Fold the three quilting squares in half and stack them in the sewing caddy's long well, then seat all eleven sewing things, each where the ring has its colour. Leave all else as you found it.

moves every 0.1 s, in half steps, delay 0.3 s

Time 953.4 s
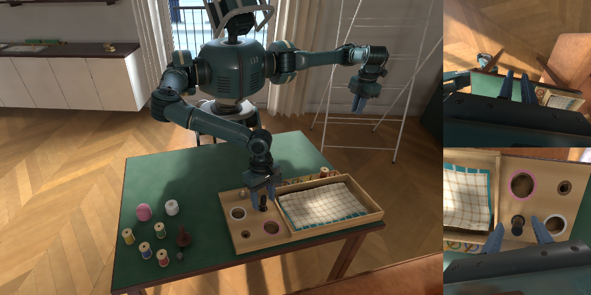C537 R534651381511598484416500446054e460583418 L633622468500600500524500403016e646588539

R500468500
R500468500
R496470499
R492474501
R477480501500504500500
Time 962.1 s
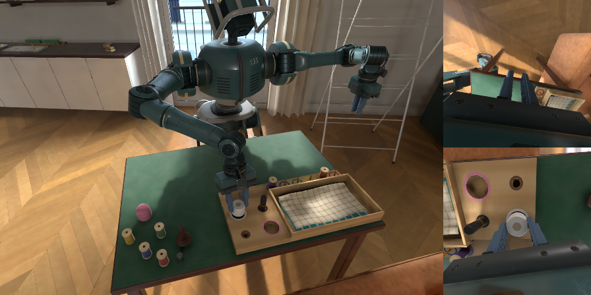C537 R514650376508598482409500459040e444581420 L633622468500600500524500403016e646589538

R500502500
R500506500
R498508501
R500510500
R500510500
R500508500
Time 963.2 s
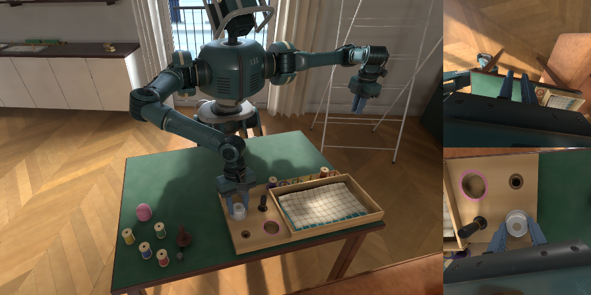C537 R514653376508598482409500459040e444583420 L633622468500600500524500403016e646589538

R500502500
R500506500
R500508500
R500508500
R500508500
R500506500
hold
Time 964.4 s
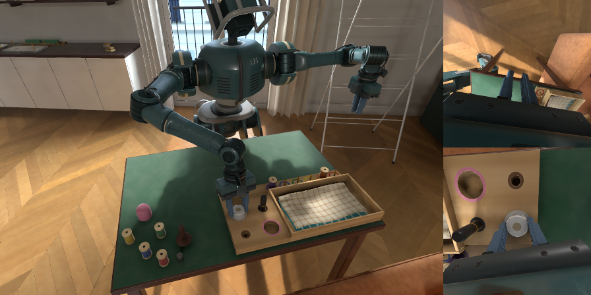C537 R514655376508598482409500459044e444584420 L633622468500600500524500403016e646589538

hold
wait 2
R500494500
R500486500
R500476500
R498470501
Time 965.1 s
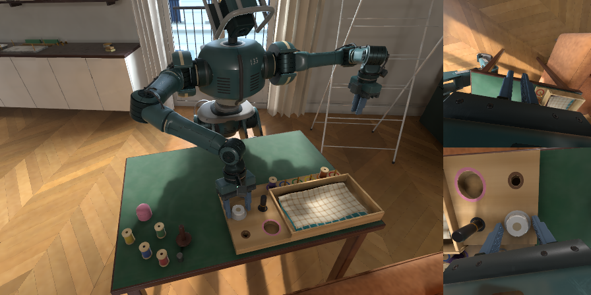C537 R514655376508598482409500459058e444584420 L633622468500600500524500403016e646589538

R498468501
R496470499
R483474499500504500500
R468478500500508500500
R446486503500512500500
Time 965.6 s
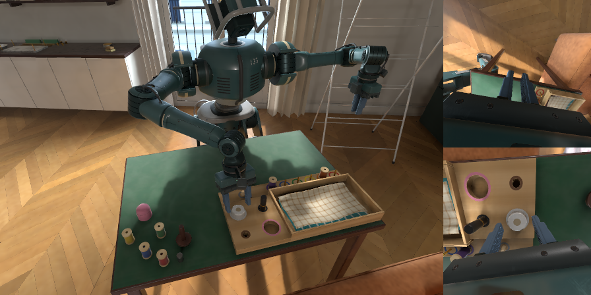C537 R513647377508598482409500459058e443580420 L633622468500600500524500403016e646589538

R425496504498516501500
R417500505498518501500e436492524
R415500505498518501500e436492528
R417500505498516501500e440498529
R415500504500518500500e438502534
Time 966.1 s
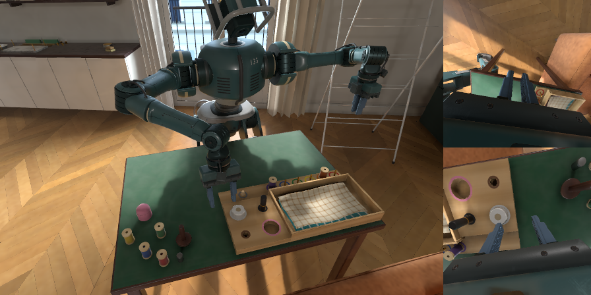C537 R495644377506598479404500472058e429578425 L633622468500600500524500403016e646589539

R415500504500518500500e444504534
R417500505498516501500e445504538
R417500505498518501500e448504539
R417500505498518501500
R417500505500518500500
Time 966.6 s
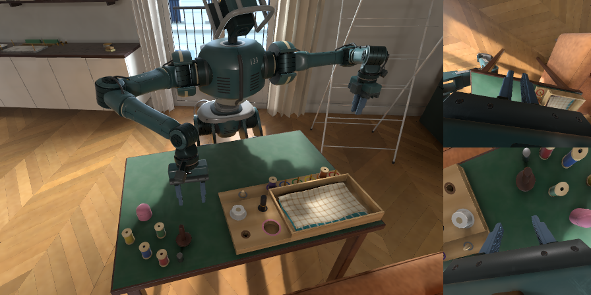C537 R471644379502597477401500489058e412578434 L633622468500600500524500403016e646589539

R415500505500518500500
R417500505498518501500
R419500504498516501500
R427502503498514501500
R438508504498514501500
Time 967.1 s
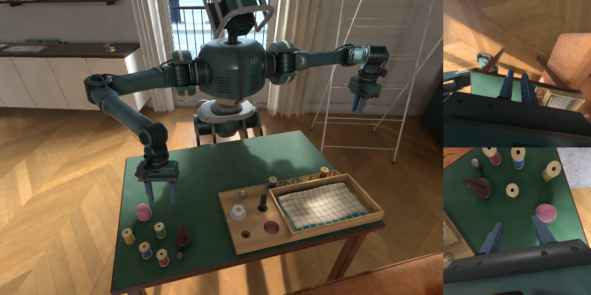C537 R448644380499597476400500506058e399581446 L633622468500600500524500403016e646588539

R463516502
R485520501
R496518499
R500512500
R500506500
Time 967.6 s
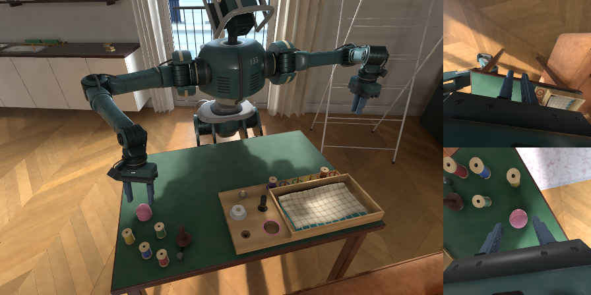C537 R437648380497597475401500513058e394584453 L633622468500600500524500403016e646588539

hold
hold
hold
R502506499
R503514497
R501520497
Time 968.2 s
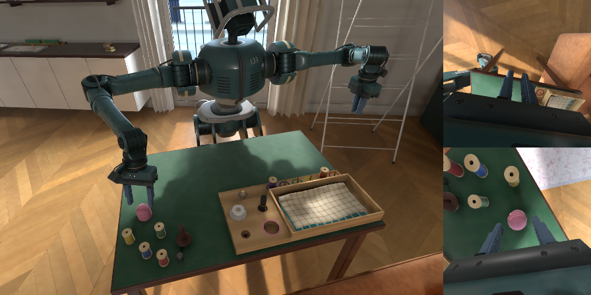C537 R437649380497597475401500513058e394584453 L633622468500600500524500403016e646588539

R500522500
R500522500
R502522499e504500494
R502520499e504496494
R500516500
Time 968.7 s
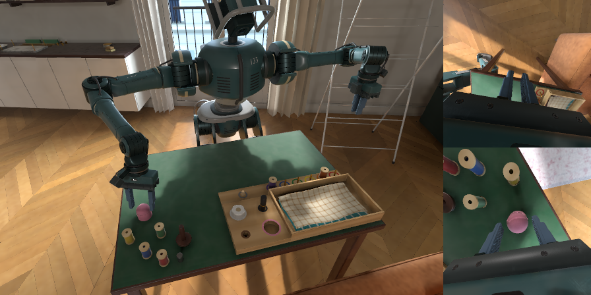C537 R437654380497597475401500514058e395585452 L633622468500600500524500403016e646588539

R500514500
R500510500
hold
hold
hold
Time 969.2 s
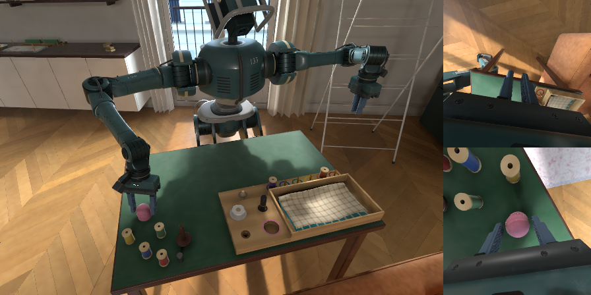C537 R438659380497597475401500514058e395585451 L633622468500600500524500403016e646588539

R500500500500502500497
hold
R500500500500500500497
hold
R500500500500500500497
hold
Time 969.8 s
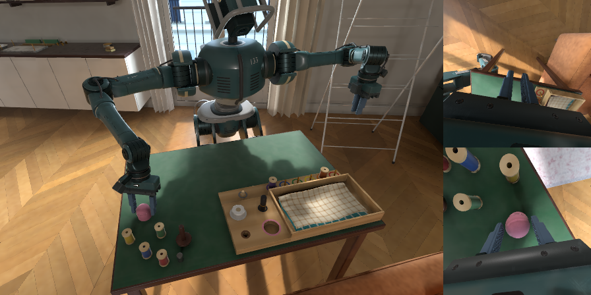C537 R437659380497597475401500514052e395585451 L633622468500600500524500403016e646588539

R500500500500500500497
hold
R500500500500500500497
hold
hold
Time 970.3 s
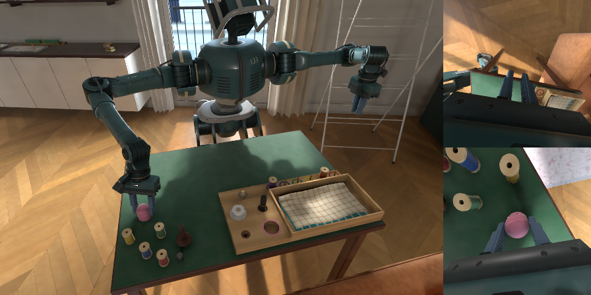C537 R437659380497597475401500514044e395585451 L633622468500600500524500403016e646588539

R500500500500500500497
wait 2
R500488500
R500476500
R500462500
R500450500
R502448499
R508450497500498500500
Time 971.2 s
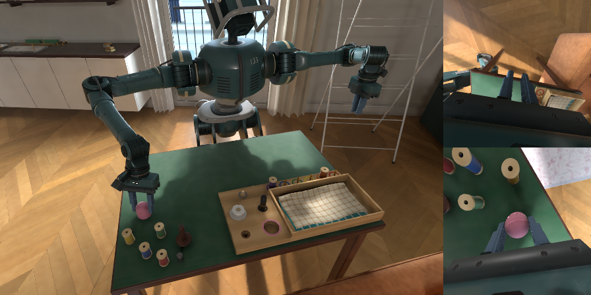C537 R437652380497597475401500514044e395585452 L633622468500600500524500403016e646588539

R528460495502494499500
R551470489500488500500
R571482485501482502500
R585488482500478500500e543480452
R588492481500478500500e545482453
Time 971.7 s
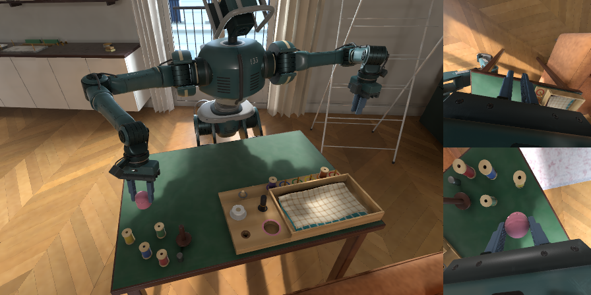C537 R443642379498597475400500509044e397582450 L633622468500600500524500403016e646588539

R588490481500478500500e550482454
R587490483500478500500
R589490483499478498500
R591492482499480498500
R588496481500482500500
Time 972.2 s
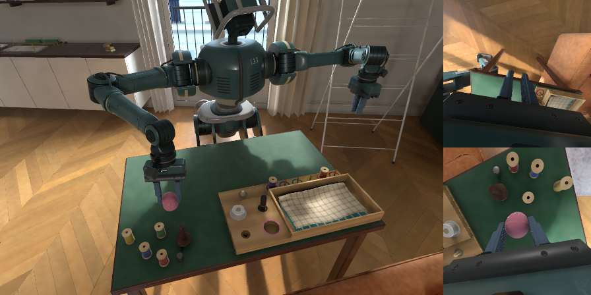C537 R467639374502597476401499488044e410577437 L633622468500600500524500403016e646589539

R587500477500484500500
R587506477500488500500
R585508476499490498500
R587508475499490498500
R585508476500490500500
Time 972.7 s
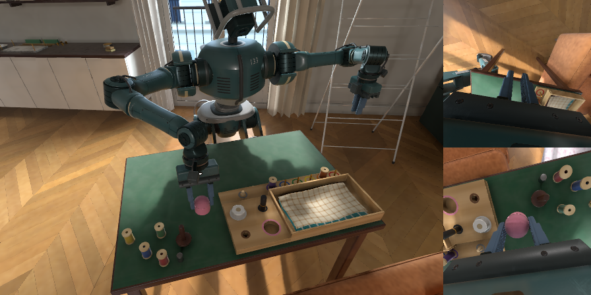C537 R491638368506597477404500473044e428577425 L633622468500600500524500403016e646589539

R587508477498490501500
R585508478498492501500e588506485
R585508484500492500500
R585506496499492498500
R585506509499492498500
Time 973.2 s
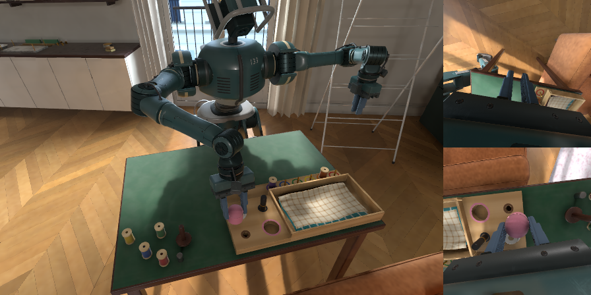C537 R516640362508597477407500464044e451579419 L633622468500600500524500403016e646589539

R572512512498494501500
R554518509498496501500
R532522506
R514524504499498498500
R502524499
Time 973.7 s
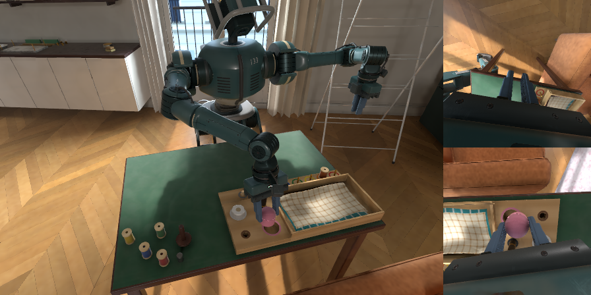C537 R536643363510597478409500458044e470583419 L633622468500600500524500403016e646588539

R500524500
R500518500
R500512500
hold
hold
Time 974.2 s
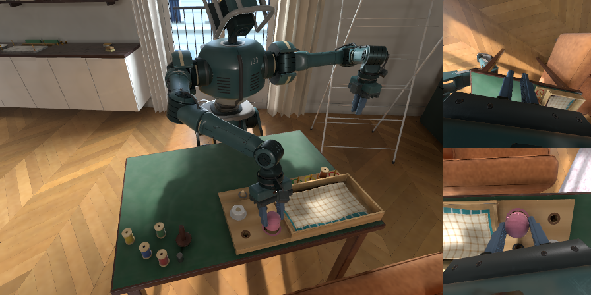C537 R538650363511597478410500457044e472586419 L633622468500600500524500403016e646588539

R500500500
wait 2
R500502500
R500504500
R500508500
R500510500
R500510500
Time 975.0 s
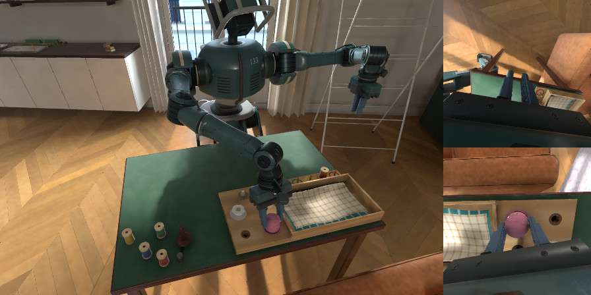C537 R538651363511597477409500457044e472587419 L633622468500600500524500403016e646588539

R500510500
hold
R502504499
hold
hold
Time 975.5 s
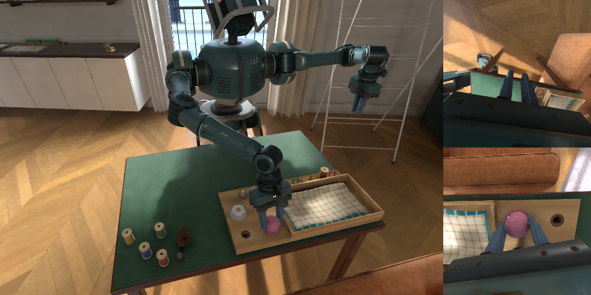C537 R538653363511597477409500458044e472588419 L633622468500600500524500403016e646588539

hold
R498502501
R498506501
R500508500
R500508500
R501506502
R500504500
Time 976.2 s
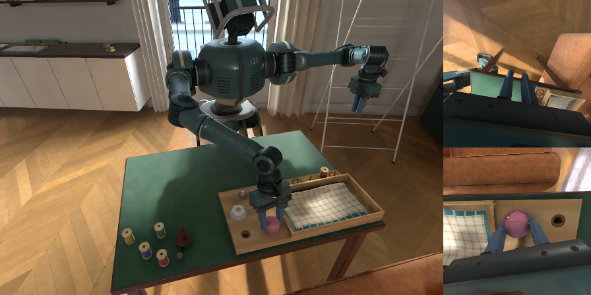C537 R538655363511597477409500458044e472589419 L633622468500600500524500403016e646588539

R500502500
hold
hold
R500502500501500502508
hold
hold
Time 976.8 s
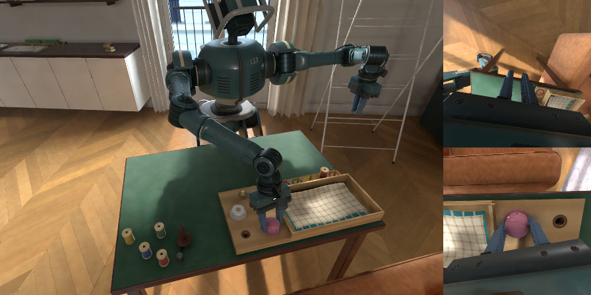C537 R538656363511597477409500458045e472589419 L633622468500600500524500403016e646588539

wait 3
R500498500
R500492500
R500480500
R500470500
R501464497
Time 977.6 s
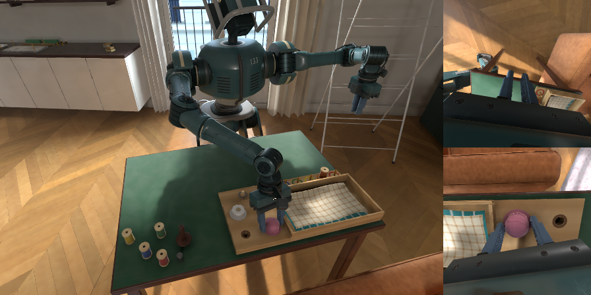C537 R538655363510597478410500457052e473589419 L633622468500600500524500403016e646588539

R500466500
R500466500
R496468499
R487472500500502500500
R474474498499504498500
